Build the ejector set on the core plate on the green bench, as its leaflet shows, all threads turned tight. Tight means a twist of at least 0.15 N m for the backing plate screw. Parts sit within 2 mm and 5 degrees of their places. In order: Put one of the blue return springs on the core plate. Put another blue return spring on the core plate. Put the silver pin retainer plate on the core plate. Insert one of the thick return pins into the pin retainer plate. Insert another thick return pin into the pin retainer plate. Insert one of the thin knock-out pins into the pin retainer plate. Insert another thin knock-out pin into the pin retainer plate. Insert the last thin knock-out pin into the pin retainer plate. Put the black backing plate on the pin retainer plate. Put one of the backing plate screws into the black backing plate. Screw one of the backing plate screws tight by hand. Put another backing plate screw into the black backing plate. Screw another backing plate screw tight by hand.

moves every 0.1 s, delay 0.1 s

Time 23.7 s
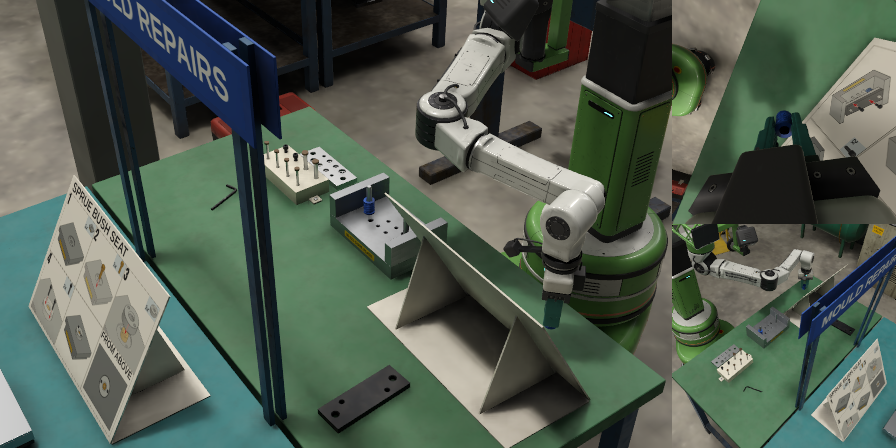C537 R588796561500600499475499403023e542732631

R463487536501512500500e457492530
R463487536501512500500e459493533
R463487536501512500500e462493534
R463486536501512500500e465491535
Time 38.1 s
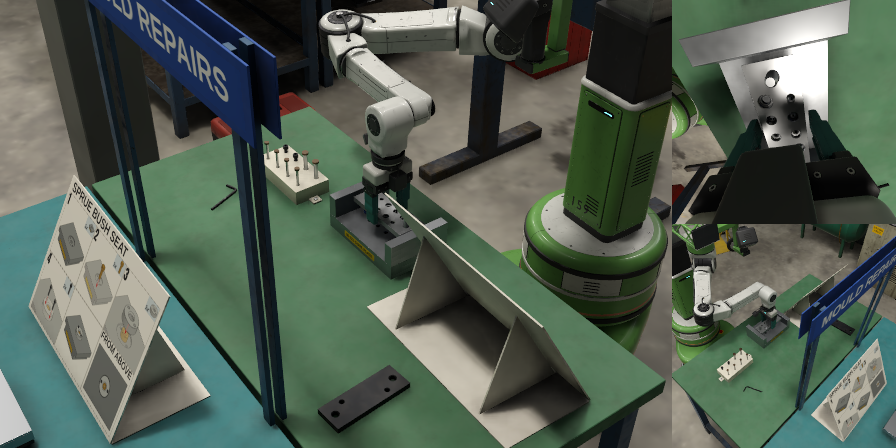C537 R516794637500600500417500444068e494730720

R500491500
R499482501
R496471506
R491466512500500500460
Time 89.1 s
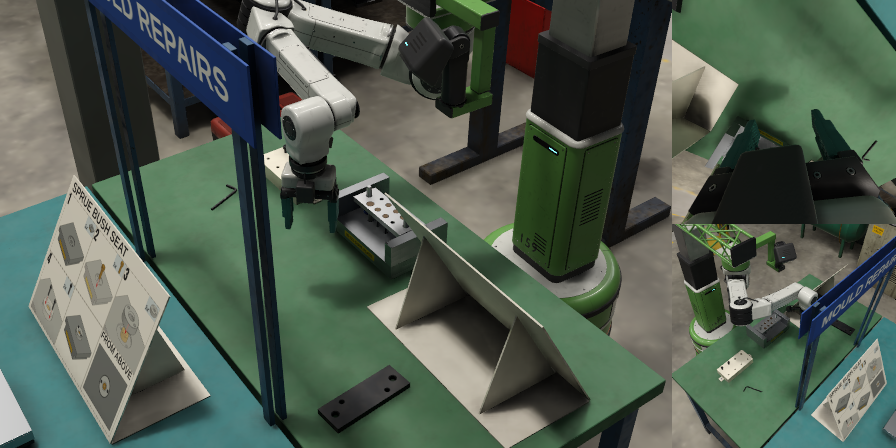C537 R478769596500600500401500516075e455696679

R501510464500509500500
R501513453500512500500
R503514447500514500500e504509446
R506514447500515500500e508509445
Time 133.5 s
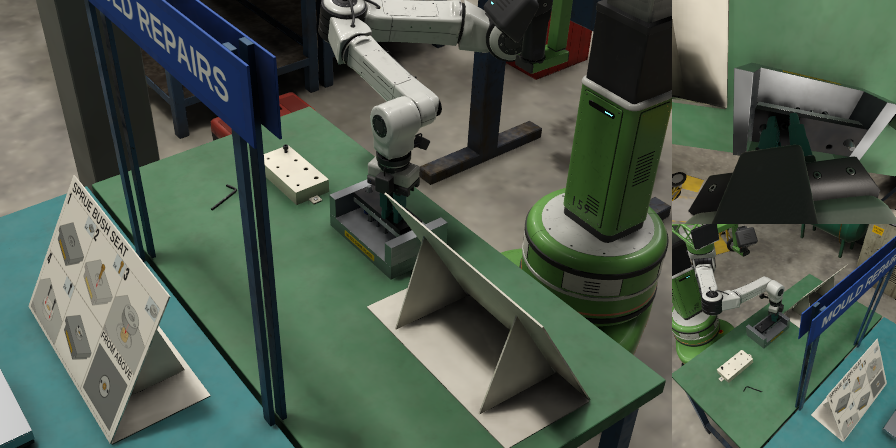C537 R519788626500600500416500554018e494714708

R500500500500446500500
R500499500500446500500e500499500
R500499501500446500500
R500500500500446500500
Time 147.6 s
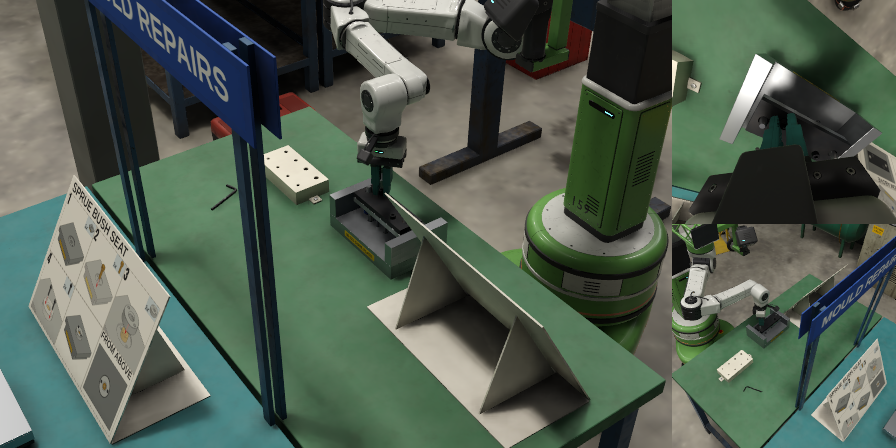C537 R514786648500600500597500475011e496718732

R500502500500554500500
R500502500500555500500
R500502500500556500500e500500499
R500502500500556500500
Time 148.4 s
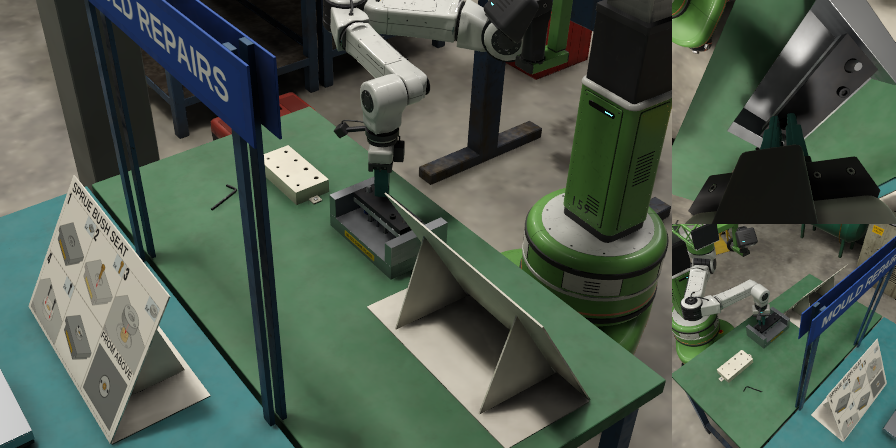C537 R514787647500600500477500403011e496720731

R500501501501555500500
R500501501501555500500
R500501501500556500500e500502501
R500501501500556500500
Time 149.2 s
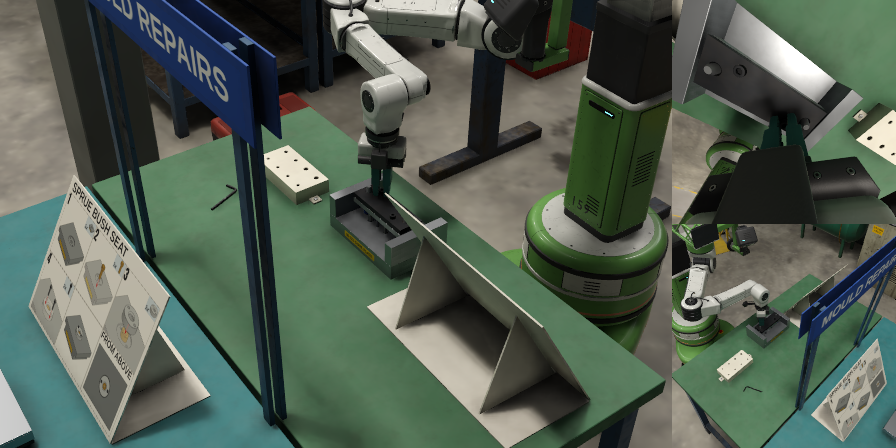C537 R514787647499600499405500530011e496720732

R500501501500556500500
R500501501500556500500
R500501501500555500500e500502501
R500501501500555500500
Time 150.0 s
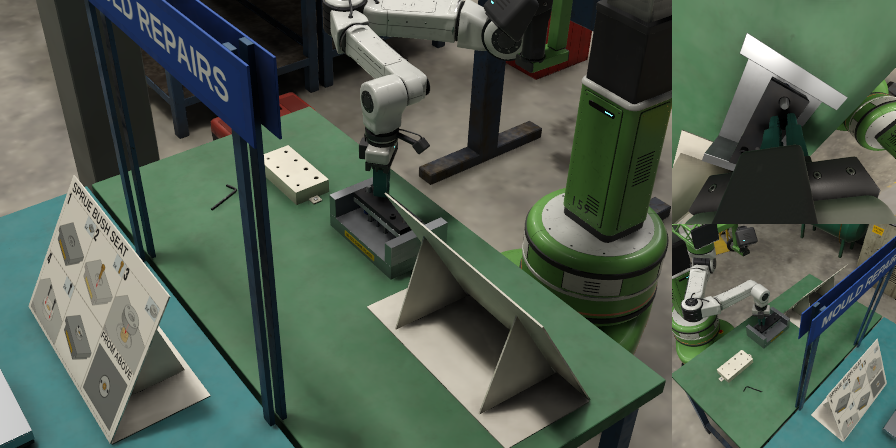C537 R514787647500600500537500593011e495721731

R500500500500535500507
R500500500500516500500
R500500500500505500500
hold
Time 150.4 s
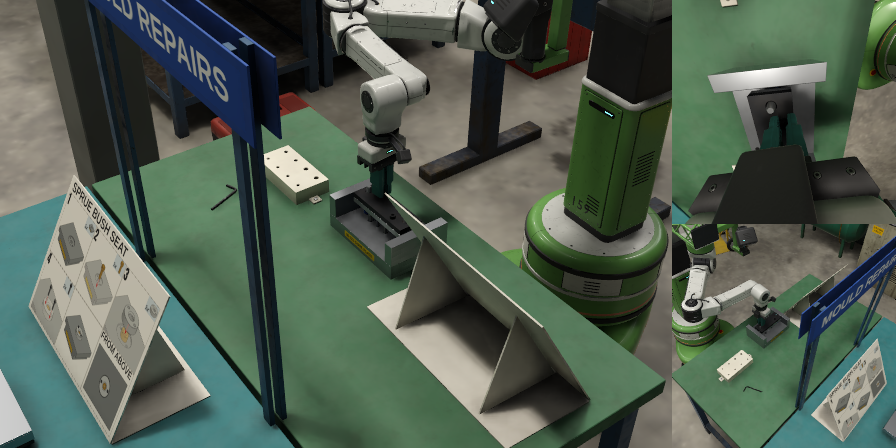C537 R514787647500600500579500562016e495722732

hold
hold
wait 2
R500500500500478500500
R500500500500456500500e500497500
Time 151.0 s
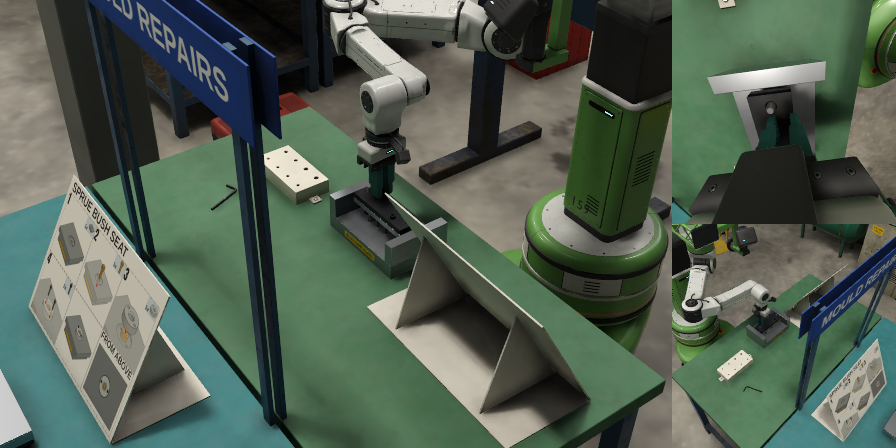C537 R514787647500600500579500561018e495722731

R500500500500447500500
R501499500500446500500
R500499500500446500500e500496501
R500500501500446500500
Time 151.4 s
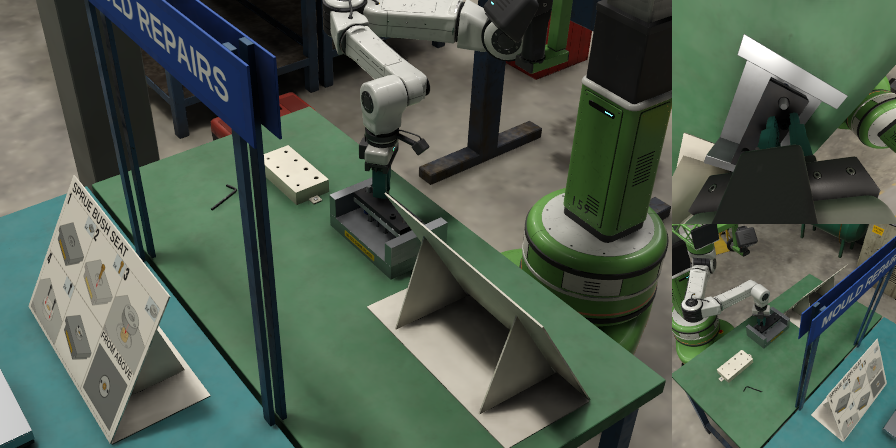C537 R514787647500600500519500598018e495722731

R500500501500446500500
R500499500500446500500e500498500
R500499500500446500500
R500500499500446500500
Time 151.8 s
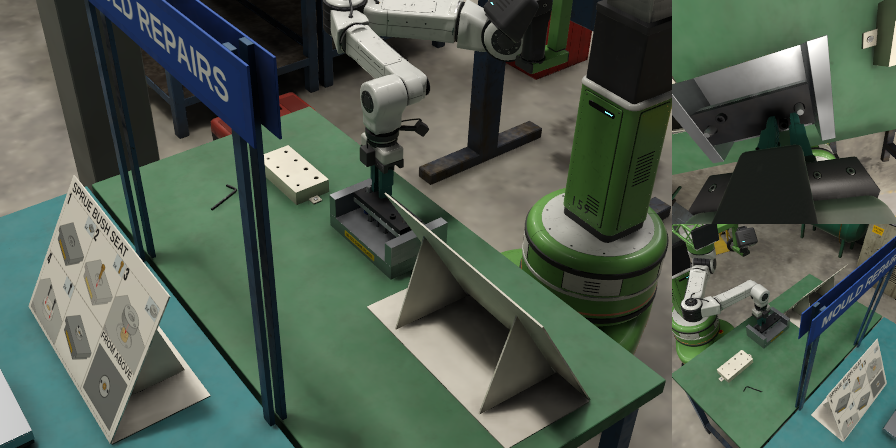C537 R514787648500600500443500582018e496721732

R500500500500446500500e500498500
R500499500500446500500
R500500500500446500500
R501500500500446500500e500498500
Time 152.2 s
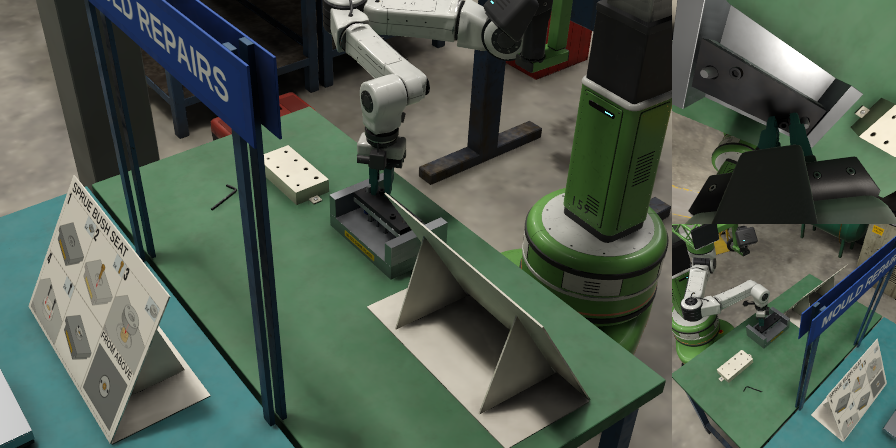C537 R514787648500600500401500515018e496720732

R500499500500446500500
R500499500500446500500
R500500500500446500500e500498499
R500500500500446500500
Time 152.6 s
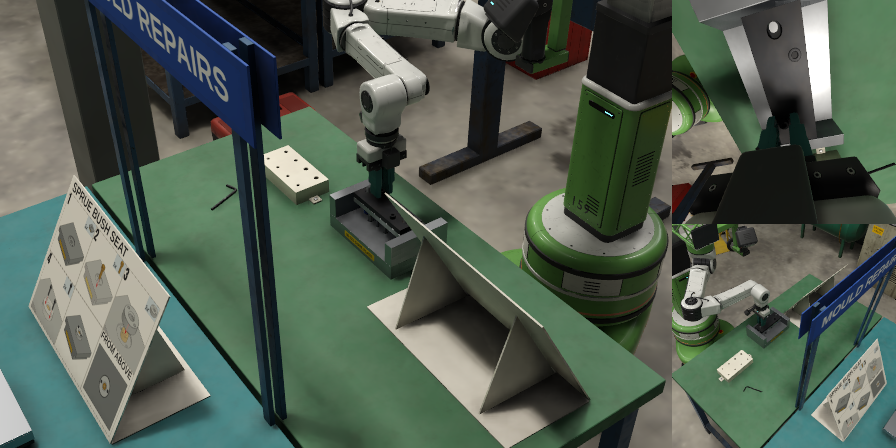C537 R514787647500600500421500439018e496720731

R500500500500446500500
R500500500500446500500e500498500
R500499500499446500500
R500499500500446500500
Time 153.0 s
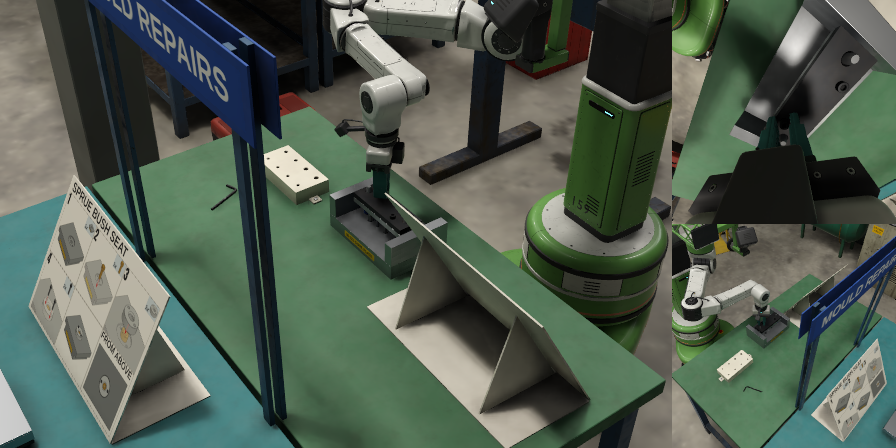C537 R514787647500600500489500401018e496719731

R500500500500446500500e500497499
R501500500500446500500
R500499501500446500500
R500499500500450500482
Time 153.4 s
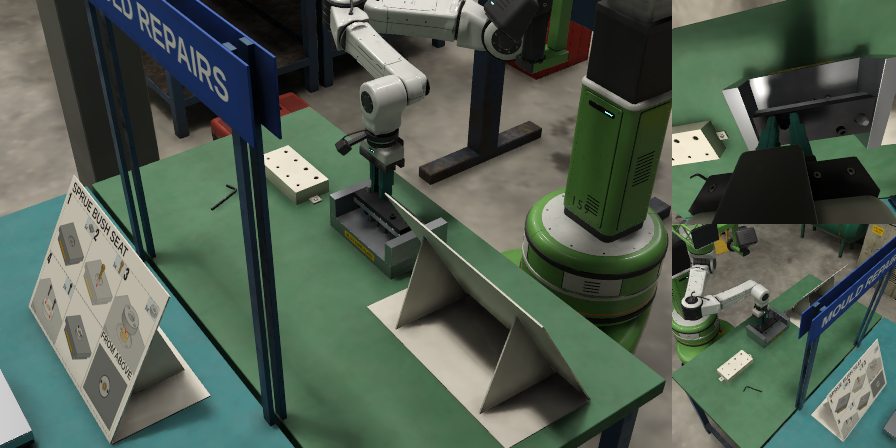C537 R514787647500600500564500423018e496718731

R500500500499466500500e501498500
R500500500499483500500
hold
hold
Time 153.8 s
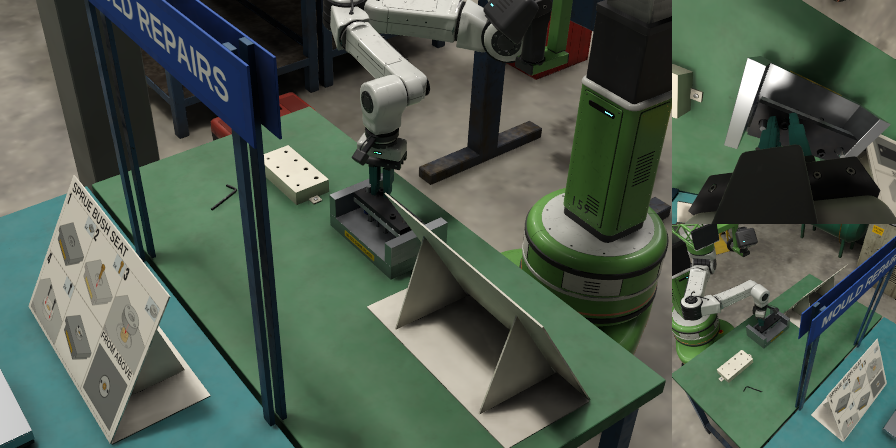C537 R514787647500600500594500466013e496718731

R500499500
hold
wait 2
R500499500500522500500
R500499500500545500500
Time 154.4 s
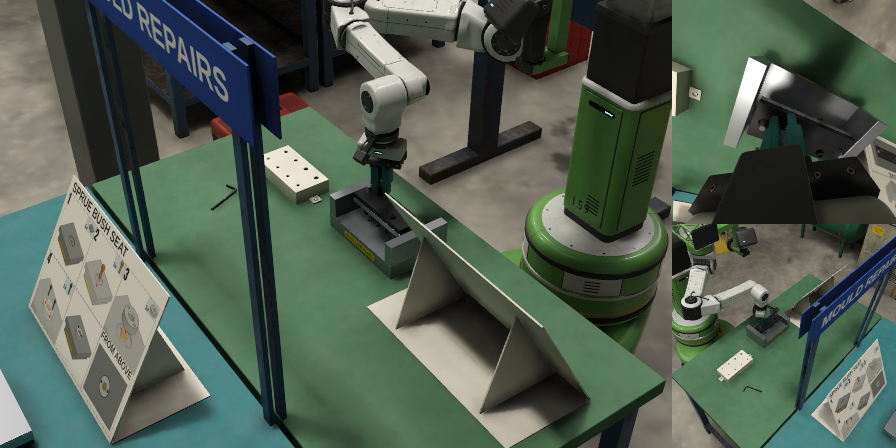C537 R514787647500600500593500463012e496718732

R500499500500553500500
R500499500501553500500e499498500
R500499500501554500500
R500499500500554500500
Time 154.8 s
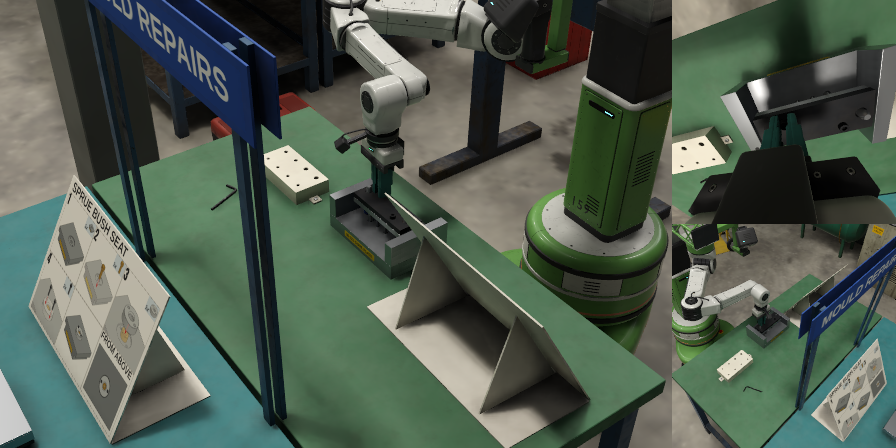C537 R514787647500600500539500408012e496719731

R500499500500554500500e500500502
R500499500500554500500
R500499500500554500500
R500499500500554500500e500499500
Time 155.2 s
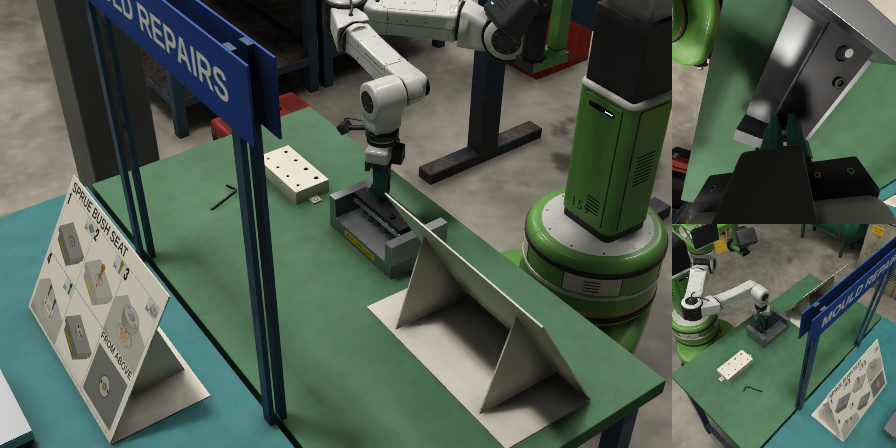C537 R514787647500600500470500405012e496720731

R500499500500554500500
R500499500500554500500
R500499501500554500500e500501501
R500499501500554500500
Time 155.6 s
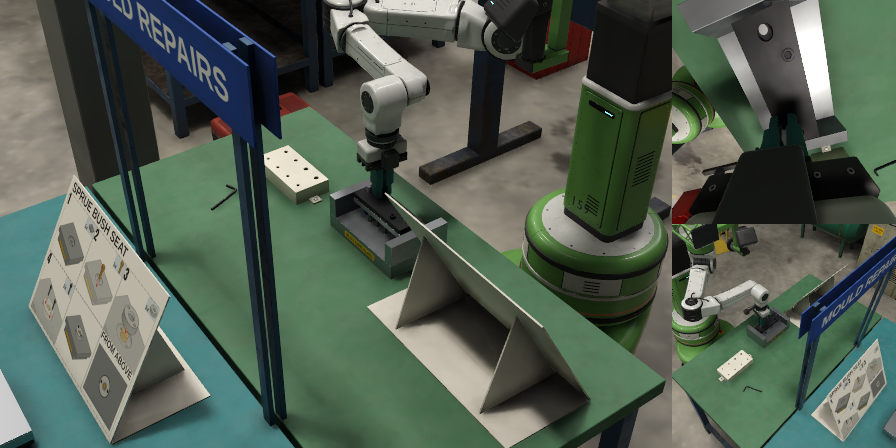C537 R514787647500600500406500465012e496720732

R500499501501554500500e500498498
R500499500501554500500
R500499500500554500500
R500499500500554500500e500500500
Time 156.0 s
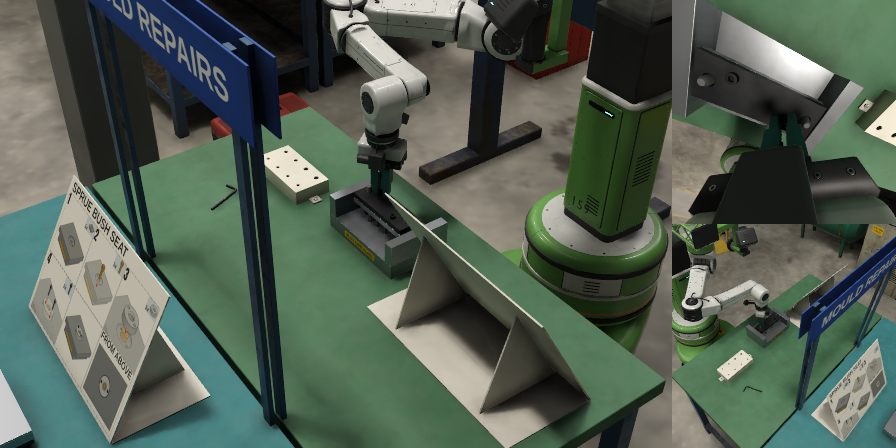C537 R514787647500600500410500543012e495720731

R500499501500554500500
R500499501500554500500
R500499500500554500500e500500500
R500499500500554500500
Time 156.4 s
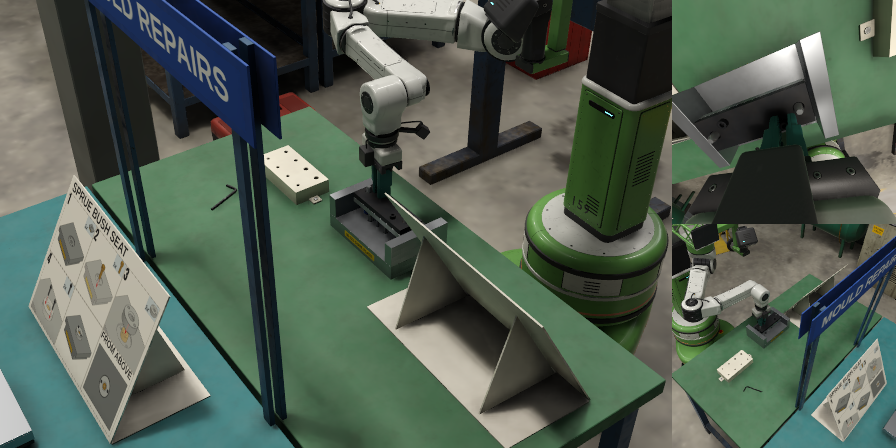C537 R514787647500600500468500595012e495722731

R500499500500554500500
R500499500500554500500e500500501
R500499500500554500500
R500499500500551500510
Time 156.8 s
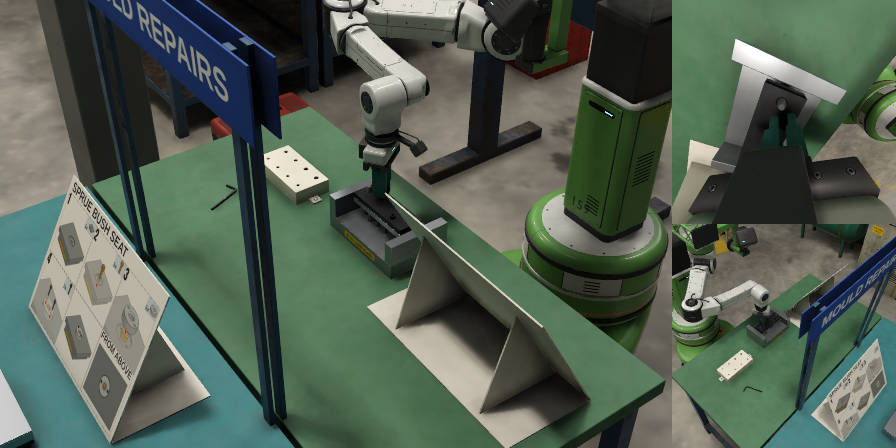C537 R514787647500600500547500588012e495722732

R500499500500534500506
R500499500500516500500
hold
R500499500500501500500
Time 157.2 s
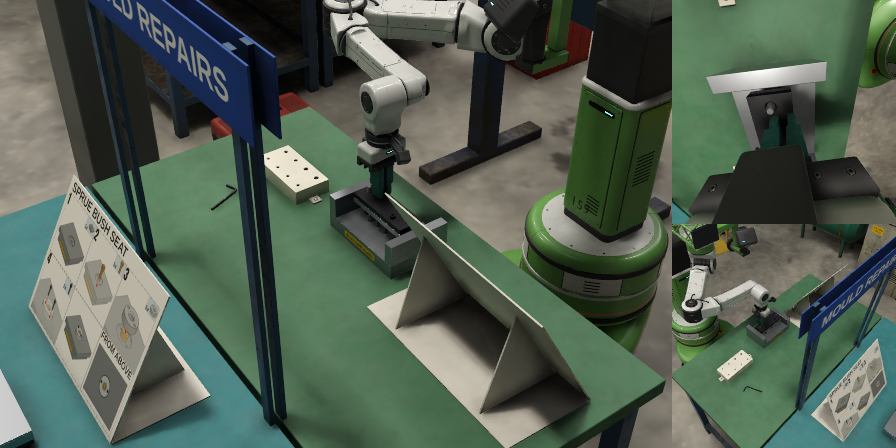C537 R514787647500600500579500561014e496723732

hold
hold
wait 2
R501500500500478500500e500496499
R500499500500456500500
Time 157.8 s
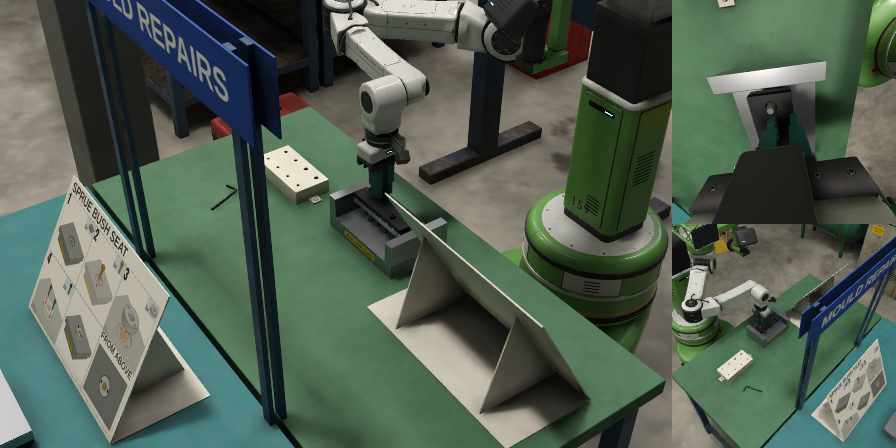C537 R514787647500600500579500561018e495723732

R500499500500447500500
R500500500500446500500e500497499
R500500500500446500500
R500499501500446500500
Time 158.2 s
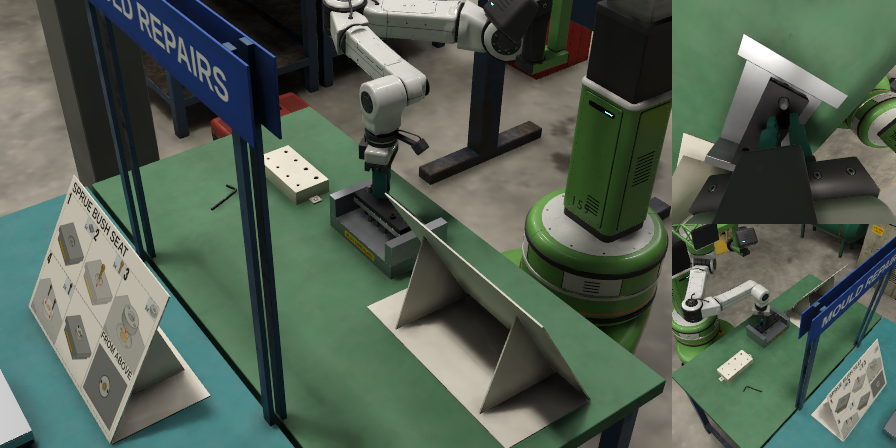C537 R514787647500600500519500598018e495721731

R500499500500446500500e500498500
R500500500500446500500
R500500500500446500500e500497499
R500500500500446500500
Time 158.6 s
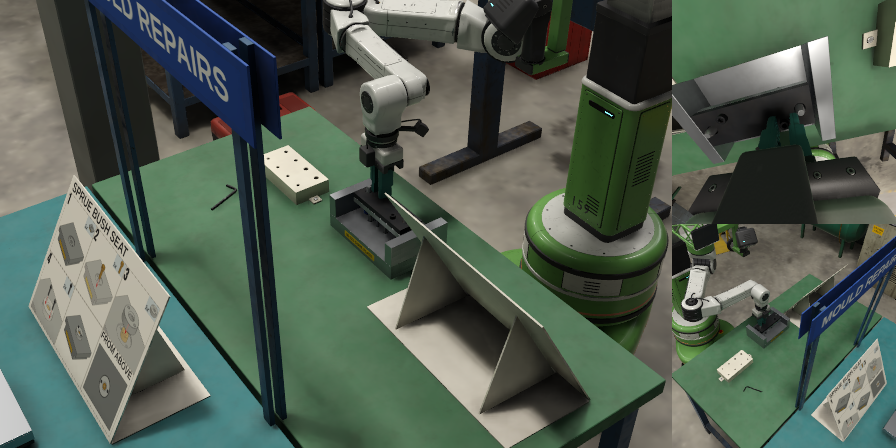C537 R514787647500600500443500582018e495721731

R501500500500446500500
R501500500500446500500e500498500
R500499500500446500500
R500499500500446500500
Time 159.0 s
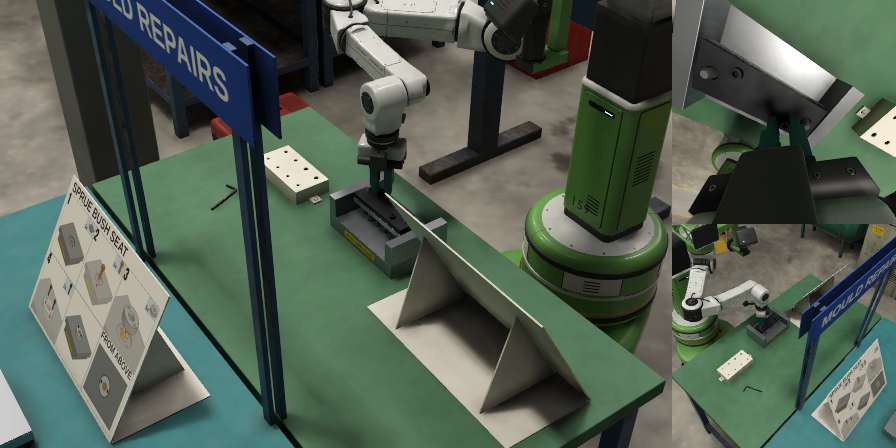C537 R514787647500600500401500515018e495720731

R500499500500446500500e500497501
R500500500500446500500
R500500500500446500500
R500500500500446500500e500500500
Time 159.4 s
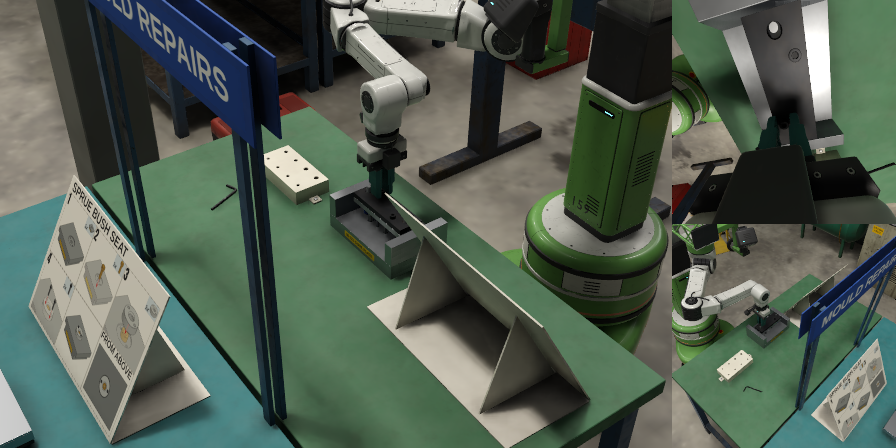C537 R514787647500600500421500439018e496720731

R500499501500446500500
R500499500500446500500e500496501
R500500500500446500500
R500500500500446500500
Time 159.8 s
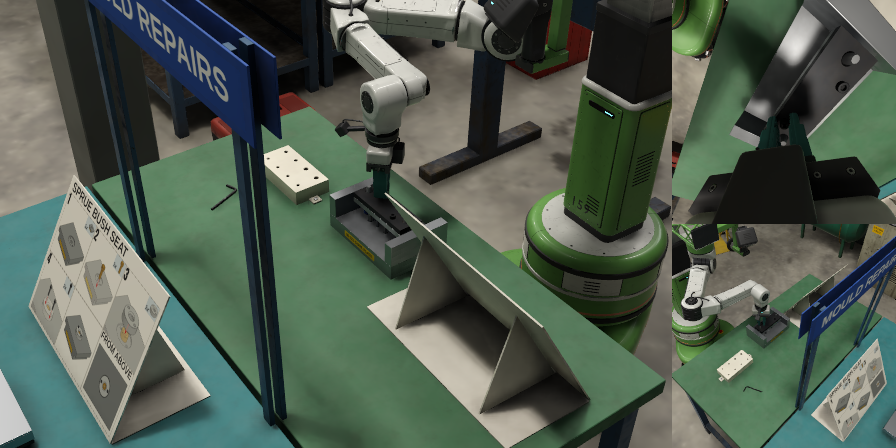C537 R514787647500600500489500401018e496719731

R500500500500446500500e500498500
R500499500500446500500
R501499500500446500500
R501500500500450500482e500499500
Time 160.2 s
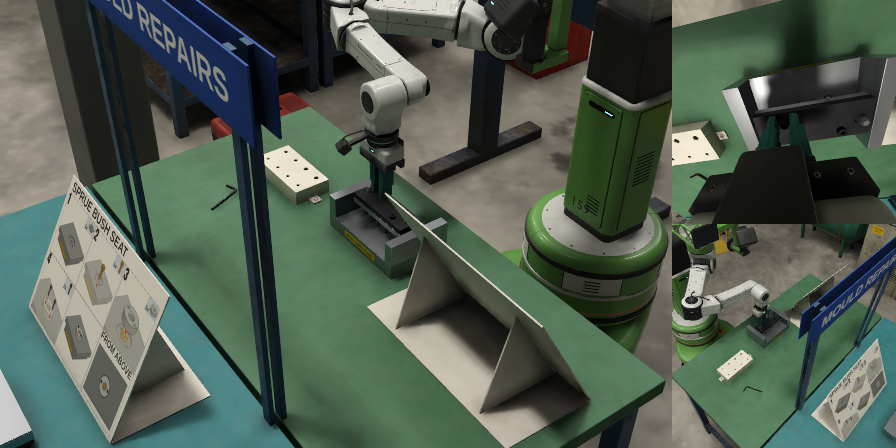C537 R514787647500600500564500423018e496719731

R500500500500466500500
R500500500500484500500
R500499500500494500500
hold
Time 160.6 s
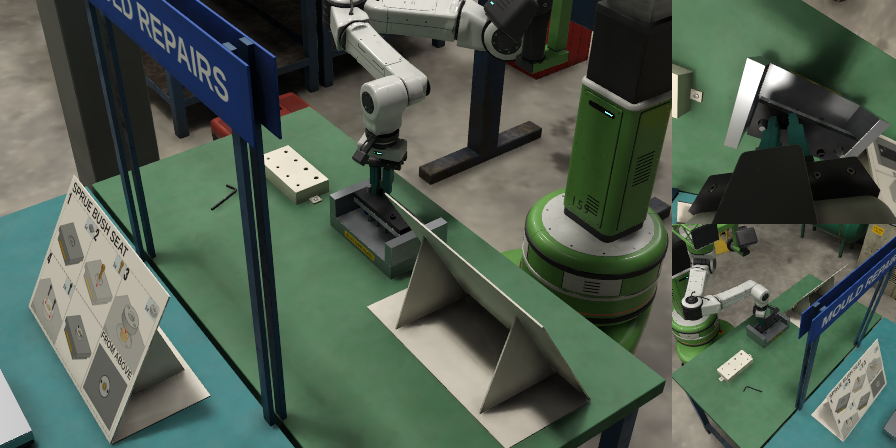C537 R514787647500600500594500465013e496718731

hold
hold
hold
R500499500500523500500
R500499500500545500500e500499500
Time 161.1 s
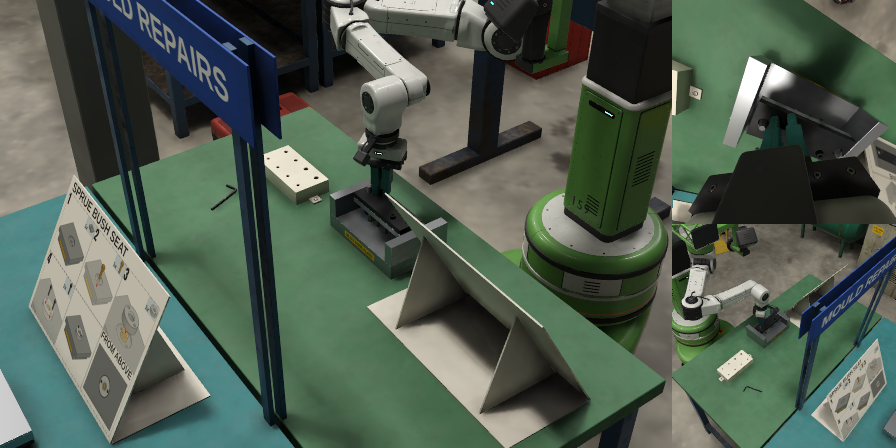C537 R514787647500600500593500463012e496718731

R500499500500553500500
R500499500500554500500
R500499500500554500500e500501500
R500499500500554500500
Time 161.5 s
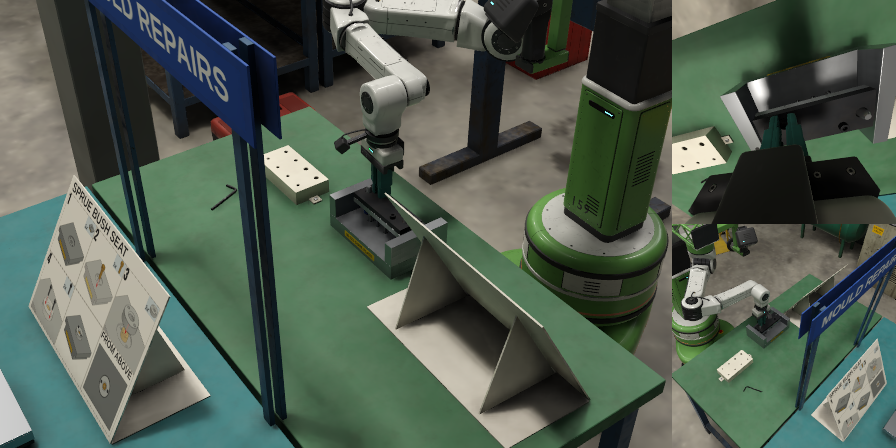C537 R514787647500600500539500408012e495719731

R500499500500554500500
R500499500500554500500e500500501
R500499500500554500500
R500499500500554501500
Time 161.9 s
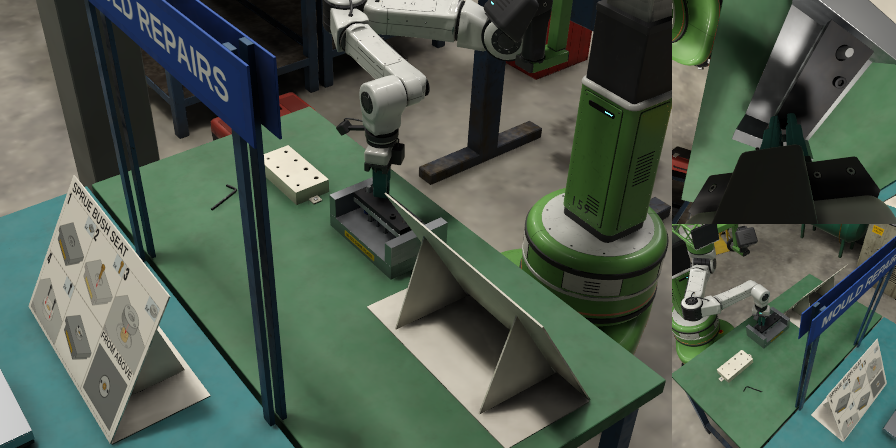C537 R514787647500600500461500408012e496720731

R500499500500554501500e500501499
R500499500500554500500
R500499500500554500500e500499500
R500499500500554500500
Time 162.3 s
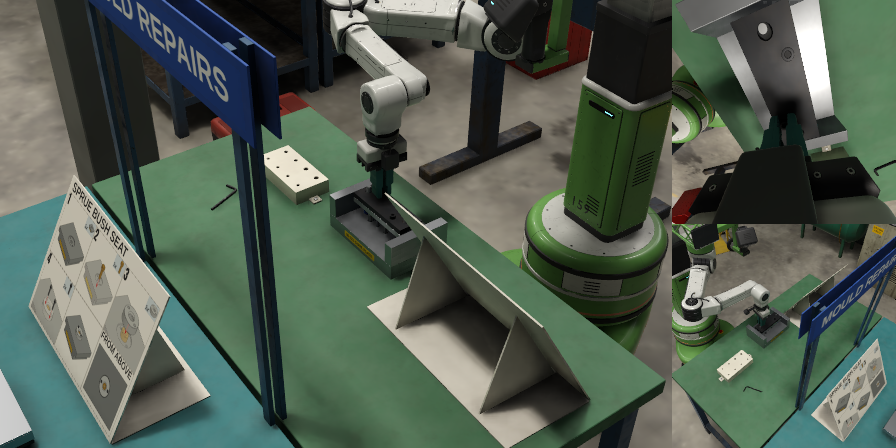C537 R514787647500600500406500465012e495721731

R500499500500554500500e500499501
R500499500500554500500
R500499500500554500500
R500499500500554500500e500500501
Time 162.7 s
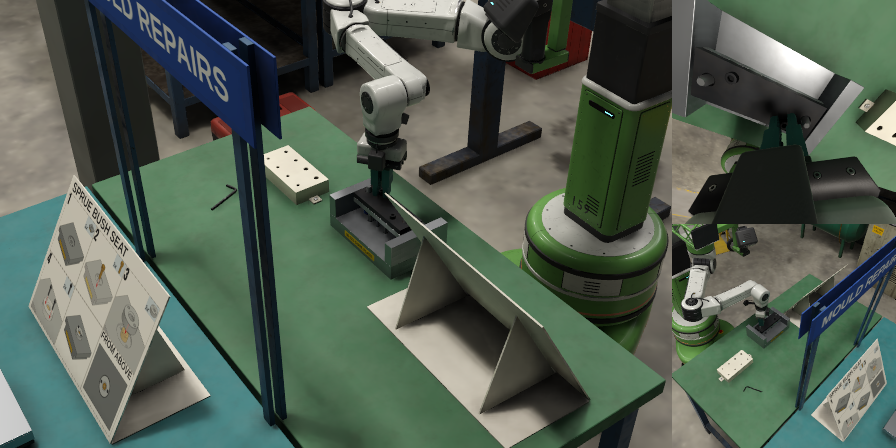C537 R514787647500600500410500543012e495721731

R500499500500554500500
R500499500500554500500
R500499500500554500500
R500499500500554500500e500499501
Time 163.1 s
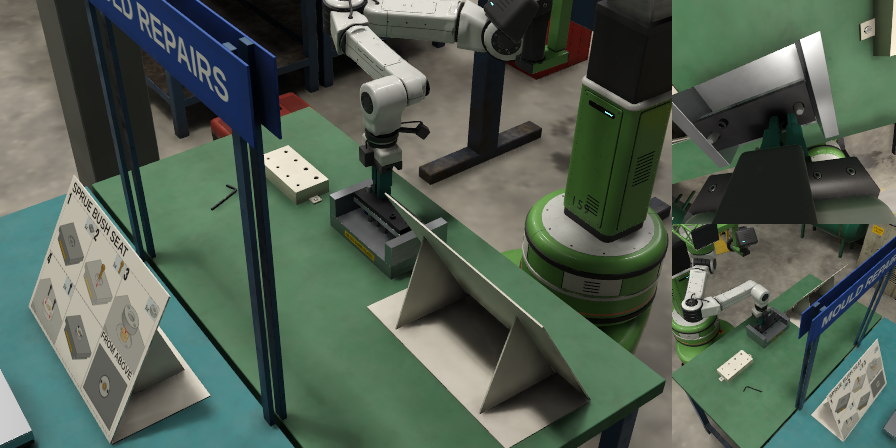C537 R514787647500600500469500595012e496722732

R500499500500554500500
R500499500500554500500
R500499500500554500500
R500499500500550500510e500500500
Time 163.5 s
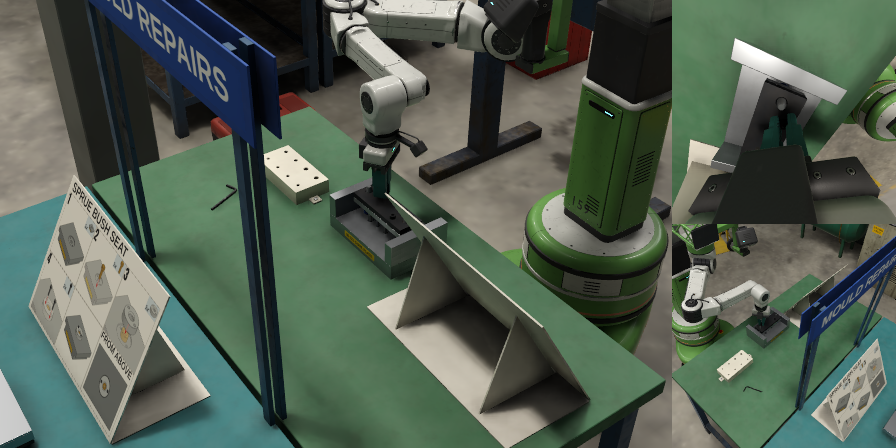C537 R514787647500600500547500588012e496722732

R500499500500534500506
R500499500500516500500
R500499500500506500500
hold
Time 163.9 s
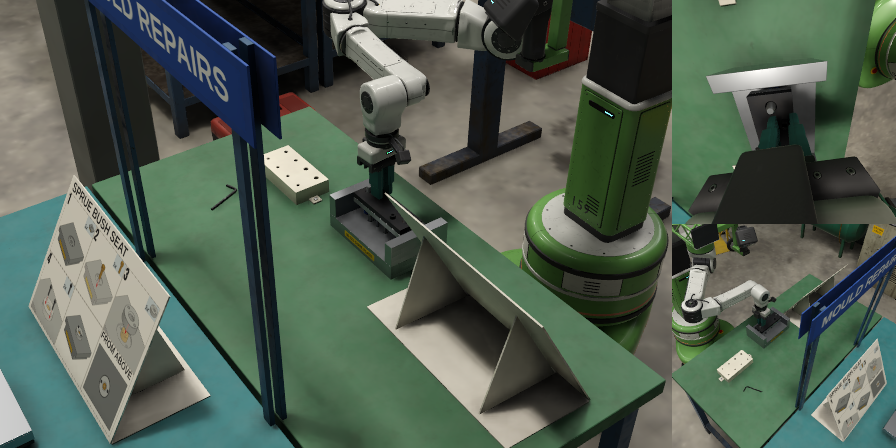C537 R514787647500600499579500561021e496723732

hold
hold
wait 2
R500500501500477500500
R500500501500455500500
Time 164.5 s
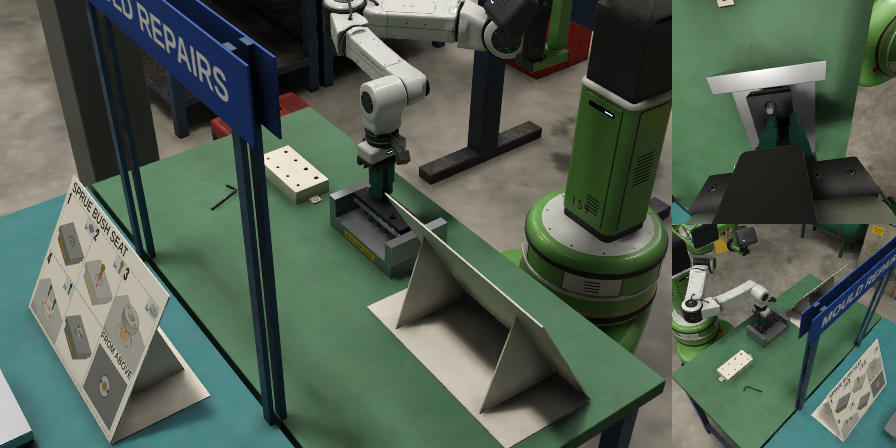C537 R514787647500600500577500564018e495723732

R500500500500447500500e500496499
R500500500500446500500
R500499500500446500500
R501499500500446500500e500497499
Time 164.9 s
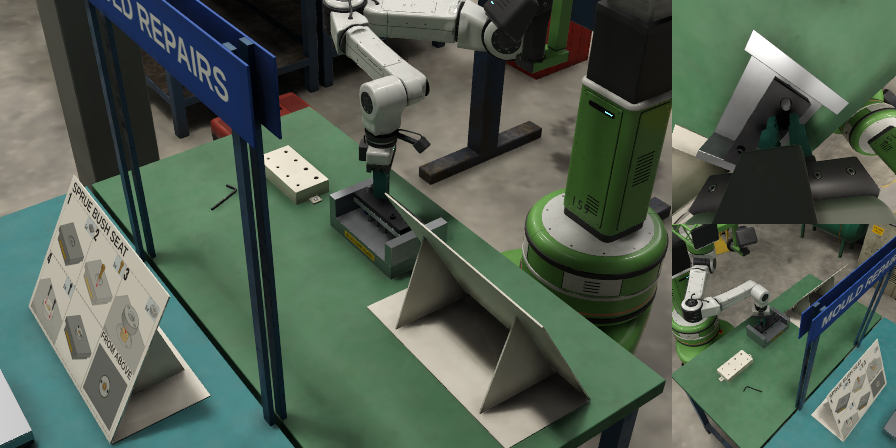C537 R514787648500600500509500600018e496722732

R501500500500446500500
R500500500500446500500
R500500500500446500500e500497499
R500500500500446500500
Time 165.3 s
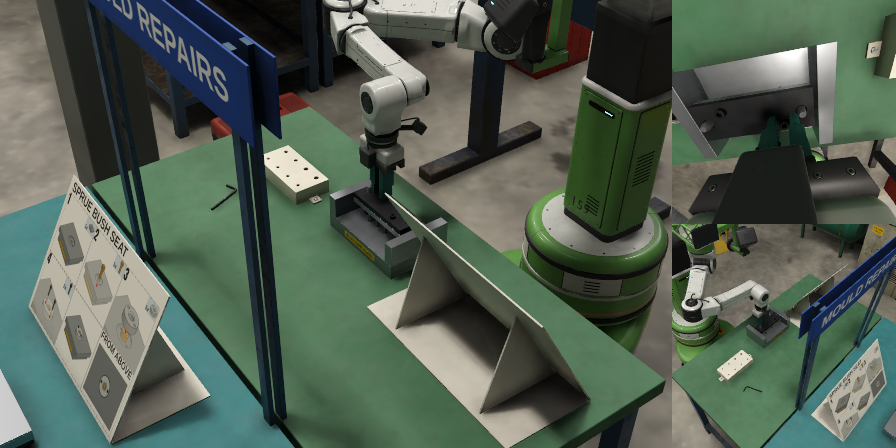C537 R514787647500600500434500576018e495722732

R500499500500446500500
R500499500500446500500e500498499
R500499500500446500500
R500500500500446500500e500498499
